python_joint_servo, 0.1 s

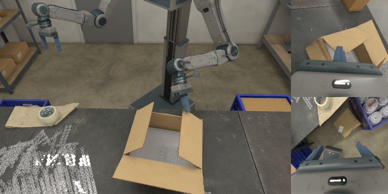R joints 44 6 74 19 -110 168, 724 -247 283, 12 22 -97, 28 -94 -18, 110. L joints -7 37 112 -10 -89 110, 465 557 202, 30 68 -66, 90 1 43, 0. Torso joints 920. Camera 1030 886 924, -47 -52 -71, -73 68 -1
right.servo_j([0.759, 0.101, 1.293, 0.323, -1.920, 2.935])
right.gripper.move(0.110)
left.servo_j([-0.126, 0.639, 1.961, -0.181, -1.558, 1.920])
left.gripper.move(0.000)
torso.move(0.920)

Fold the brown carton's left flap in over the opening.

right.servo_j([0.758, 0.100, 1.298, 0.323, -1.922, 2.936])
left.servo_j([-0.100, 0.559, 1.923, -0.253, -1.543, 1.888])
